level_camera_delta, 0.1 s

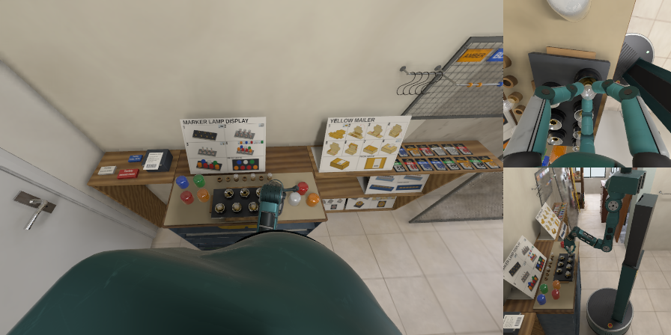R 88 725 301, 0 100 0, -36 0 -93, 18, tips 0 -15 151, 15 9 151, -16 9 152. Base. Head 25 55. Camera 801, 0 82 57, 100 0 0

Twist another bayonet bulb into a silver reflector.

R500504500500513500484t500522487i470483477m531482477 B500500500 E500500
